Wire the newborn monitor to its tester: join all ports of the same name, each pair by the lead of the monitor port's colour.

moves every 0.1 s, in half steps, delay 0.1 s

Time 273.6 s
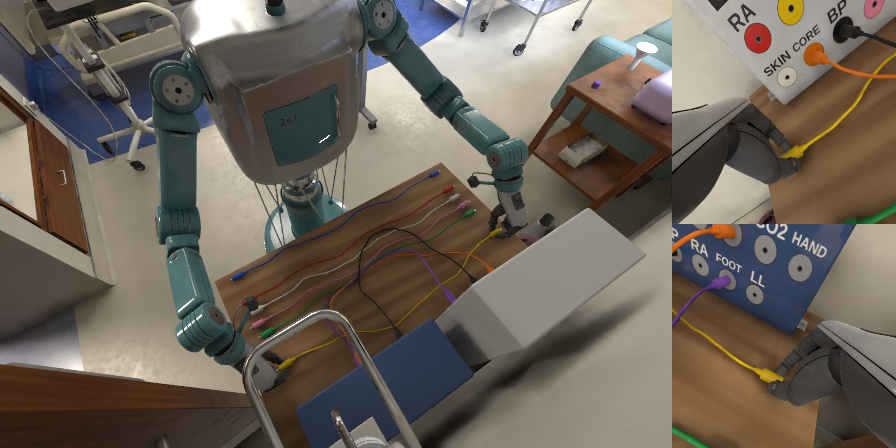C559 R461690271528595516552500414002t515534624i516559626m506544566e400655343 L603690356493600495447500585003t515466624i516442625m506456565e571651445

R480502545m500501498 L469504540m500499498
R485504532t501511497i502489497m500501498 L478504527
R491502516t501508498i501493498 L490502514
R497502507t501506498i501494498m500500501 L496500505
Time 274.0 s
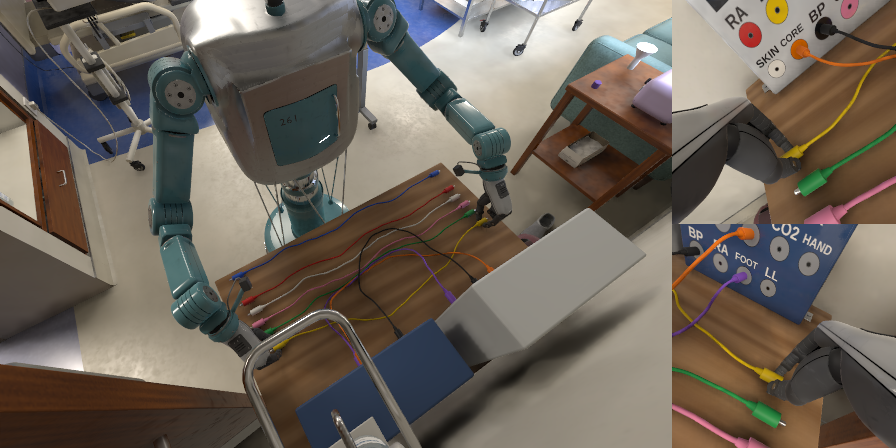C559 R457690280528594517552500414003t516534625i516559626m506545563e392658351 L597691364493600495447500585003t515466624i516442625m506455563e570652456

Ri501493498
Rm500499502
Rt501505499i501495498 Lt501491497i501508497
Rt500502500i500498500m500500499 Lt500497499i500503499
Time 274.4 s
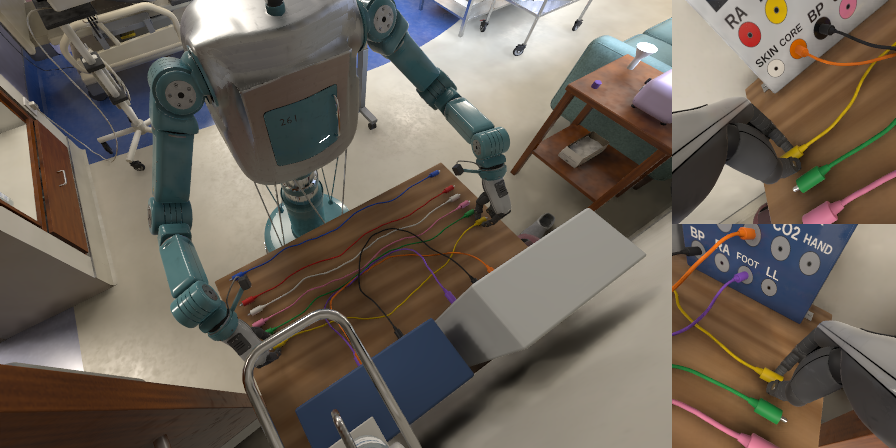C559 R457690280528594517552500414003t516534624i516559626m507544564e391659351 L597691364492600495447500585003t515466624i516442625m506455563e570652457

Rt500499500i500501500 Lt500501500i500499500
R500502500i500501500 Lt500501500i500499500
Rt500498500i500502500 Lt500502500i500498500
Rt500497500i500503500 Lt500502500i500498500
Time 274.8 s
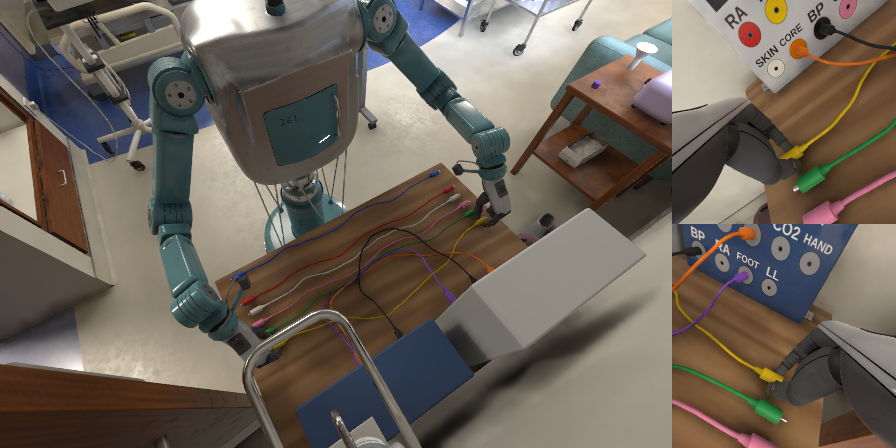C559 R457690280528594517552500414005t516533625i516561626m507545563e391658351 L597691364492600495447500585006t515468624i516440626m506455563e570652457

Rt500494500i499506500m500500502 Lt500503500i500497500
Rt499494500i499505499m500498504 Li500497500m500500501
Ri499505499m500499507 Lt500501500
Rm500500505 Li499498500m500500502
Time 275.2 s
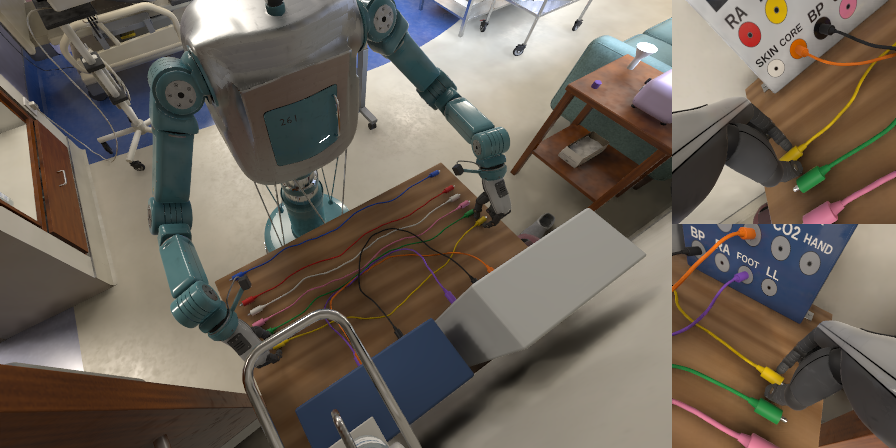C559 R457691280528594517552500414010t516529624i515564626m507544565e391658351 L597691364492600495447500585010t515471624i516437625m506455563e570652457

Rt499497500i500499500m500500503 Lm500500502
Rm500500502 Lm500500502
Rm500500502 Lm500500502
Rm500500502
